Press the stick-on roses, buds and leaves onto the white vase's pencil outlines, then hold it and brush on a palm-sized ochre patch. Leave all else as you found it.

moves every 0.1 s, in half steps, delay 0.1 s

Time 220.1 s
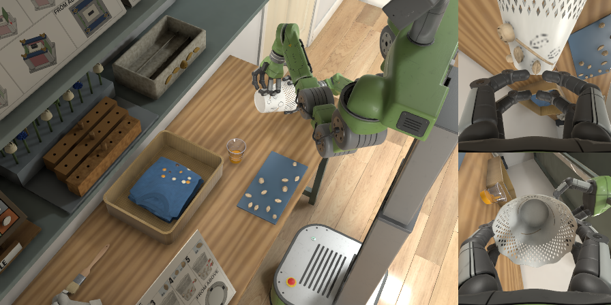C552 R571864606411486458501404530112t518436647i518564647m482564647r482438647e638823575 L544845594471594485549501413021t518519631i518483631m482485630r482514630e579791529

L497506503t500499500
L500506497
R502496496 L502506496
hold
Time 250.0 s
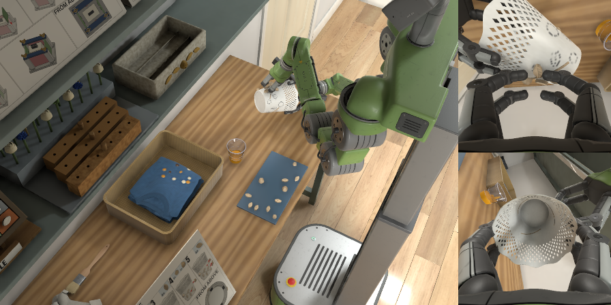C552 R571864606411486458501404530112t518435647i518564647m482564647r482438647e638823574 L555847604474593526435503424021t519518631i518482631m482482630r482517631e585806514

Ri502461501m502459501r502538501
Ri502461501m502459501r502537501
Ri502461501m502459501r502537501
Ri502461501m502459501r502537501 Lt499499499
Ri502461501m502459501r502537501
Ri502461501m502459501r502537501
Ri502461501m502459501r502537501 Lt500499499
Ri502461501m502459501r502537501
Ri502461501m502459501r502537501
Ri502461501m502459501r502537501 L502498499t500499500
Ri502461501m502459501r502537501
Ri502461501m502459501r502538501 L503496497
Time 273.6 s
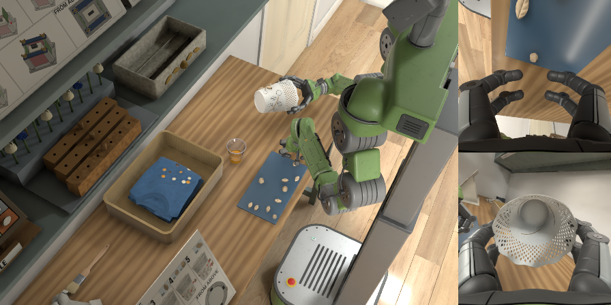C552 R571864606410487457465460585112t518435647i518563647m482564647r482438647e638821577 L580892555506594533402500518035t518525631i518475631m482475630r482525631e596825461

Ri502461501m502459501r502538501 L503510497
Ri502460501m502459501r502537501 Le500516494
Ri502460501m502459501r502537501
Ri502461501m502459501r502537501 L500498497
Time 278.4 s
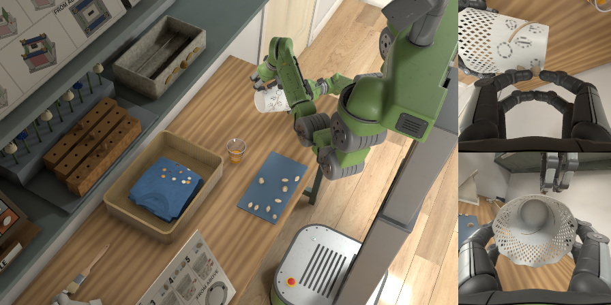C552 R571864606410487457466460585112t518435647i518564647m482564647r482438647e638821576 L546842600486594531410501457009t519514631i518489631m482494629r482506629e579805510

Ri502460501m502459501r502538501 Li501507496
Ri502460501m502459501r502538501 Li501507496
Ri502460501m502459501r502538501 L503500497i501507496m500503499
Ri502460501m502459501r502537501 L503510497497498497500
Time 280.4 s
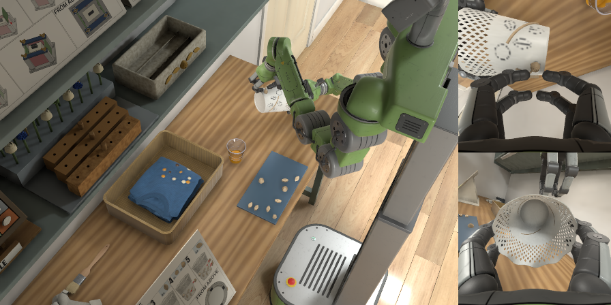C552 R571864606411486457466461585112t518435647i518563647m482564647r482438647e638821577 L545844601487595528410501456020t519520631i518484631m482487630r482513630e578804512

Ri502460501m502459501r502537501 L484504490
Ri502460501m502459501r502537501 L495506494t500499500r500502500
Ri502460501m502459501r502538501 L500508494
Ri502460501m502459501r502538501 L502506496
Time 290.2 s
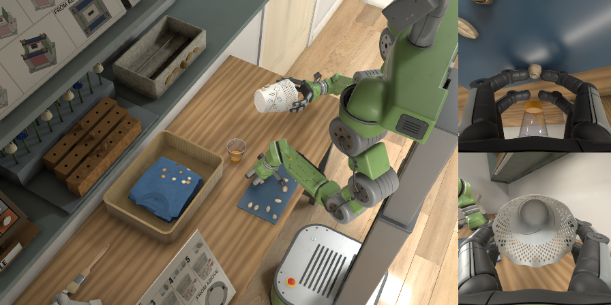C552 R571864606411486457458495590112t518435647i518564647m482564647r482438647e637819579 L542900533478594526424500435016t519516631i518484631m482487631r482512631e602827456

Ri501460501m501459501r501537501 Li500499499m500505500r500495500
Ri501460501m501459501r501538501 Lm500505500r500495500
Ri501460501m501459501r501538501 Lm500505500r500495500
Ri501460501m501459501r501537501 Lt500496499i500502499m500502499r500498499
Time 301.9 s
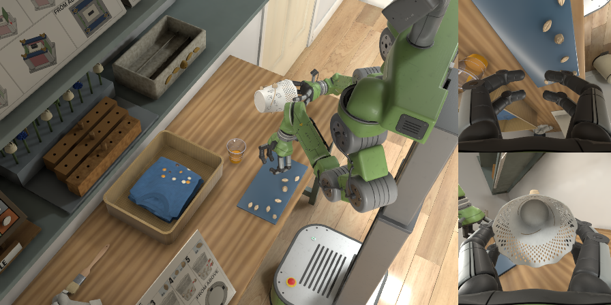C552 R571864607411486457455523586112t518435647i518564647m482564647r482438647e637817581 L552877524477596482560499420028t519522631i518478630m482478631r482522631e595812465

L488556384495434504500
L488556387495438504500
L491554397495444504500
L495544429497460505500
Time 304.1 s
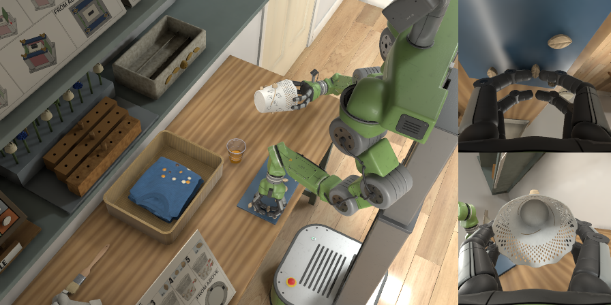C552 R571864606411486457455523586112t518435647i518564647m482564647r482438647e637817581 L549900493490594468595500469009t519513631i518489631m482491631r482509631e602816457

Lt500497498i500506497m500504497r500496497
Lt500496498i500507497
hold
Lt500496498m500504498
hold
L500496497
L500494497
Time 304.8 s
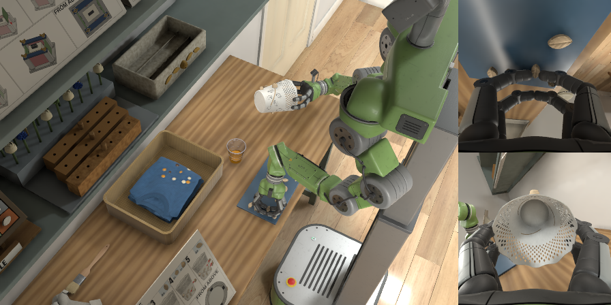C552 R571864607411486457455523586112t518435647i518564647m482564647r482438647e637817581 L549900493490594468595500469008t519513630i518489631m482494629r482506629e602816457

L500490497
L501482502t500495498i500508496m500504498r500495498
L500462518498504501500m500505498
L500442540497508500500t500496498i500507496m500503498r500496498
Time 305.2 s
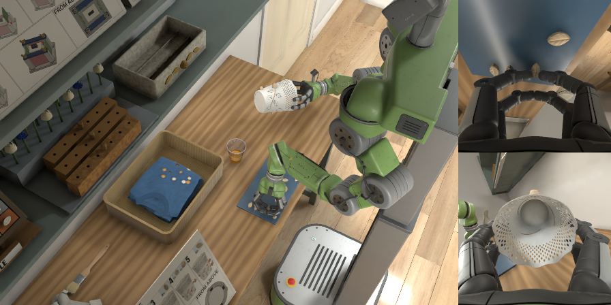C552 R571864606411486457455523586112t518435647i518564647m482564647r482438647e637817581 L549896494489594468595500468008t519513631i518489631m482494629r482506629e602815457

L496432566497512500500m500504498
L493434587497514500500t500495497i500508496m500505497r500495497
L492436601497516500500t500494496i500510494m500507496r500494496
L490438606499518498500t500495497i500508496m500505497r500495497
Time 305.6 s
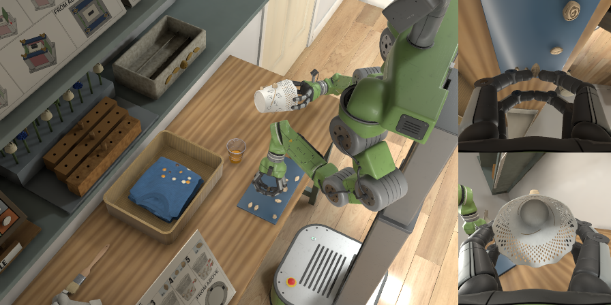C552 R571864606411486457455523586112t518435647i518564647m482564647r482438647e637817581 L548883511486593467591499459008t519513631i518489631m482494629r482506629e594812466

L489440604500518497500t500496497i500506496m500503498r500497498
L490440603500518497500
L490438603500520497500
L492438601502520499500i500506497
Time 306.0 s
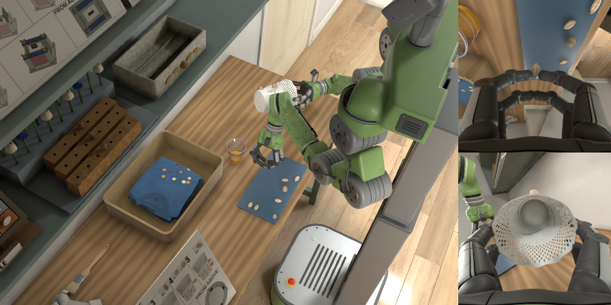C552 R571864607411486457455523586112t518435647i518564647m482564647r482438647e637817580 L545872530483593468586498448008t519513631i518489631m482494629r482506629e589808478

L492436601503522497500
L493436600503522497500
L493436600503522497500
L496434600504524499500
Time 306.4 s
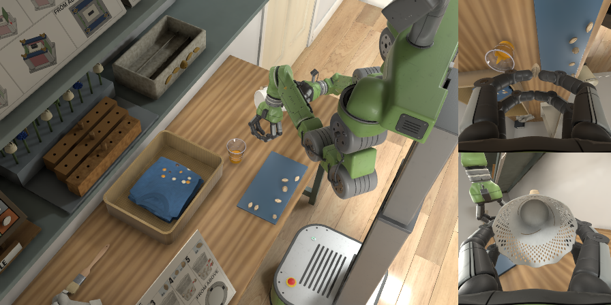C552 R571864607411486457455523586112t518435647i518564647m482564647r482438647e637817580 L543858554480594472576497435008t519513631i518489631m482494629r482506629e582800499

L500434599506526498500
L504436601507528499500t500496498
L510442602506528500500t500495498i500508496m500505498r500495498
L514448603504530502500t500494497i500509495m500506497r500494497
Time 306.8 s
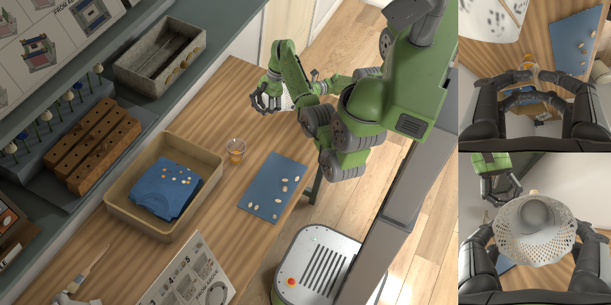C552 R571864607411486457455523586112t518435647i518564647m482564647r482438647e637817580 L544845575476595479562498421008t519513631i518489631m482494629r482506629e580792514

L520466601503530503500i500510494m500507496r500493496
L524484593503530503500t500493495i500511493m500508495r500492495
L520506561503522503500t500492495i500512493m500509495r500491495
L512516529504512502500i500513492m500510494r500491494
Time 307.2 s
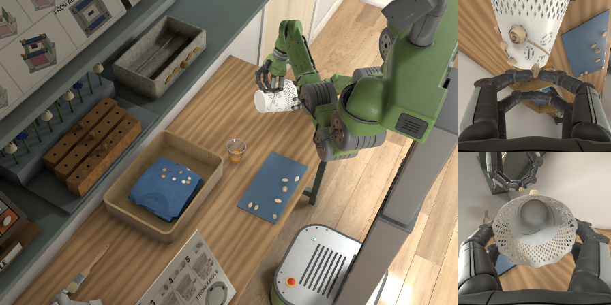C552 R571864607411486457455523586112t518435647i518564647m482564647r482438647e637817580 L548841594471594484546499411008t519512631i518489631m482494629r482506629e582786528

R500496494 L504518505503504500500
Lt500494496i500510495m500506496r500494496
L500502497t500496497i500506496m500503498r500497498
hold
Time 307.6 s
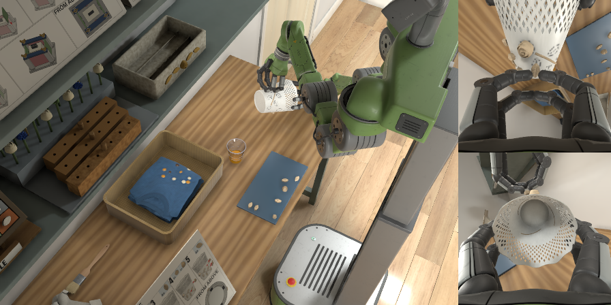C552 R571864606411486457455523586112t518435647i518564647m482564647r482438647e637817580 L548843595470594485544500410008t519512631i518489631m482494629r482506629e582787529

Le500512500
Li500506497
hold
L500500494
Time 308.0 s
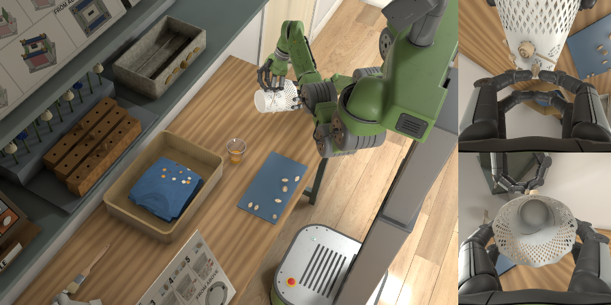C552 R571864607411486457455523586112t518435647i518564647m482564647r482438647e637817580 L548844596470594486544500410008t519512631i518489631m482494629r482506629e582788529

L501508492504498502500
L501514489508496504500
L502514490
L502508496
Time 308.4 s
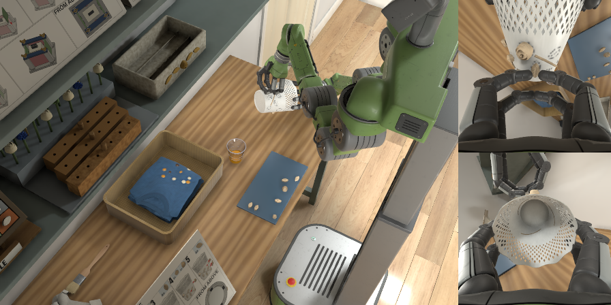C552 R571864606411486457455523586112t518435647i518564647m482564647r482438647e637817580 L548846595469594488546504411008t519512630i518489631m482494629r482506629e582791526

L502504499501500502500
hold
Lt500495498i500508497m500505498r500495498
Lt500496498i500507497m500504498r500497498
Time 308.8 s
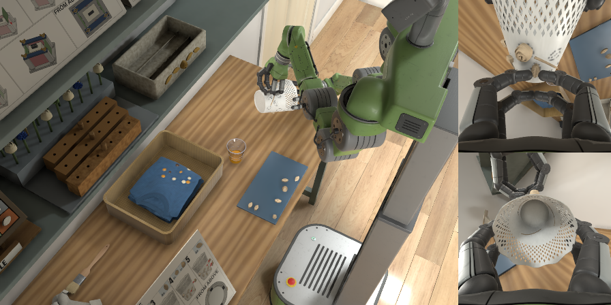C552 R571864607411487457455523586112t518436647i518564647m482564647r482438647e637817580 L548847595469594489546505411008t519512631i518489631m482494629r482506629e583791526

Lt500497499i500505498m500503499r500497499
L500498494t500499499i500502499m500501499r500499499
Lt500501500i500499500m500499500r500501500
L502498496i500498500m500499500
L502498496t500502500i500497500m500498500r500502500
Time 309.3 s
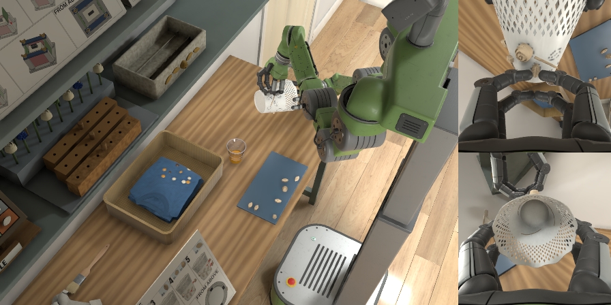C552 R571864606411486457455523586112t518436647i518564647m482564647r482438647e637817580 L548847595469594489546505411009t519513631i518489631m482493630r482507630e583791526

L500490494t500503500i500496500m500497500r500503500
L498486491t500506500i500494500m500492500r500508500
L501488483t500504500m500491501r500509501
L508496475t500502500
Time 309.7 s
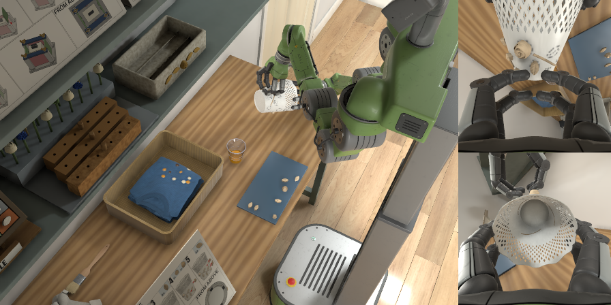C552 R571864607411486457455523586112t518436647i518564647m482564647r482438647e637817580 L548845594469594489545505411020t519518631i518483631m482486630r482514630e583791525

L509504479
L504506489m500498500
L500506497r500501500
L500508500i500500499
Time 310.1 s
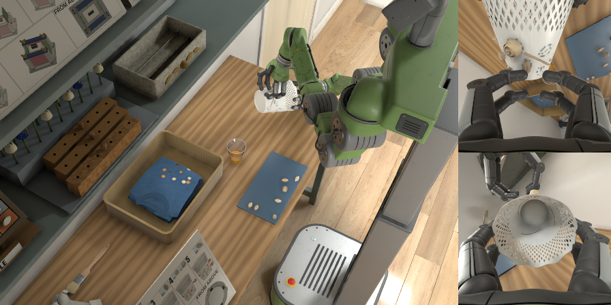C552 R571864606411486457455523586112t518436647i518564647m482564647r482438647e637817580 L549846591469594489545505411021t519519631i518482631m482482631r482517630e583793523

L502506499
Le500506506
L502494496i500499501
L500488497
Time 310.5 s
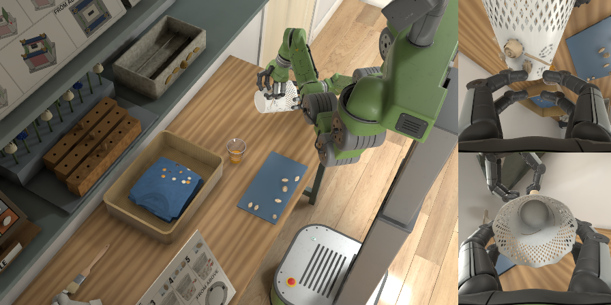C552 R571864607411487457455523586112t518436647i518564647m482564647r482438647e637817580 L549846592469594489546505411020t519518631i518482630m482482630r482518630e583793523

L498490504
L498496513
L498504510
L500508503
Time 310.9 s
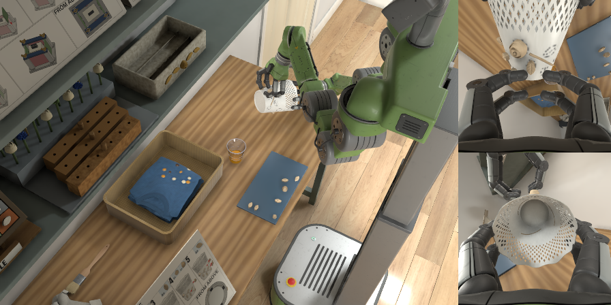C552 R571864606411486457455523586112t518436647i518564647m482564647r482438647e637817580 L548846593469594489546504411021t519518631i518482630m482482630r482518630e583792524

L502508496
hold
hold
hold
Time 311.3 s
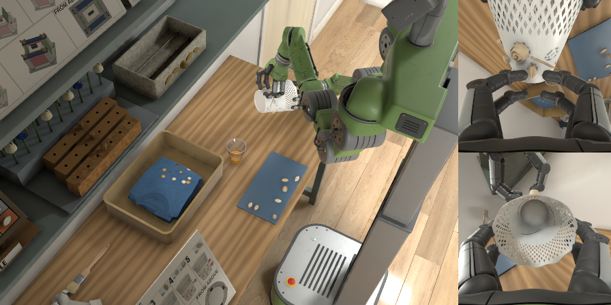C552 R571864607411486457455523586112t518436647i518564647m482564647r482438647e637817580 L548847594469594489546504411021t519518631i518482630m482482630r482518630e583792525

hold
L502498493
L504496492
L504496492500498500500
hold
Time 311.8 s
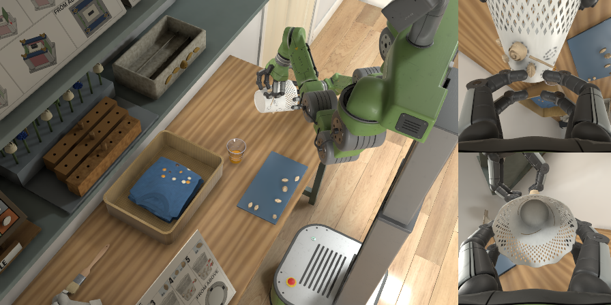C552 R571864607411486457455523586112t518436647i518564647m482564647r482438647e637817580 L549847593469594489546505411021t519518631i518482631m482482630r482518630e583792524

hold
Li500501500
Rt500528503m500458501
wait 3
L502498493
hold
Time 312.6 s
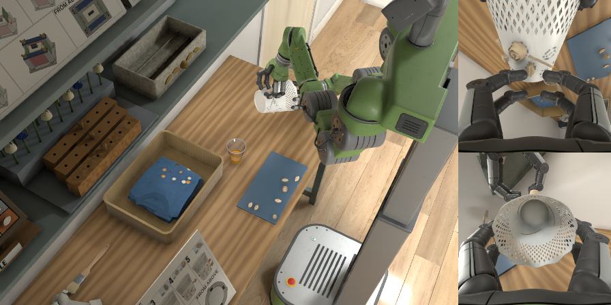C552 R571864606411486457455523586112t519435647i518563647m482564647r482438647e637817580 L549847593469594488546504412022t519518631i518481631m482482630r482518630e583792524

Li500502499
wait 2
L500500500
L498500501
Li500502499
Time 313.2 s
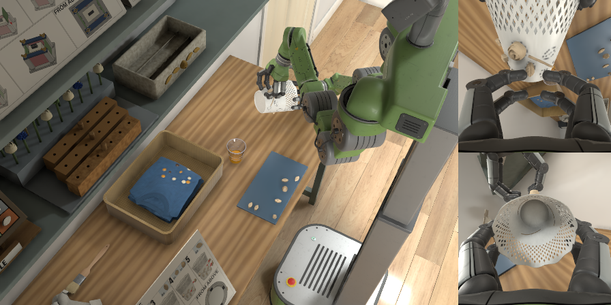C552 R571864606411486457455523586112t519436647i518564647m482564647r482438647e637817580 L549847593469594488546504412021t519518631i518482630m482482630r482518630e583792524

hold
L503498495
L504498492
hold
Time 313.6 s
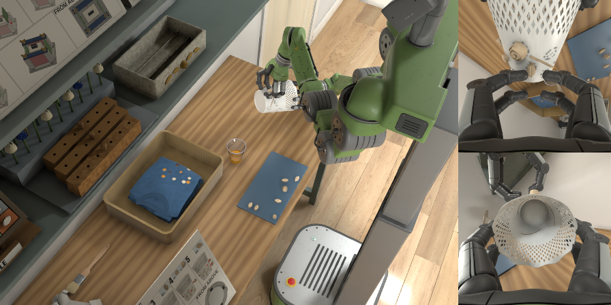C552 R571864606411486457455523586112t519435647i518563647m482564647r482438647e637817580 L549847593469594488546504412021t519518631i518482630m482482630r482518630e583792524

hold
hold
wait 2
L500498500
L498498501
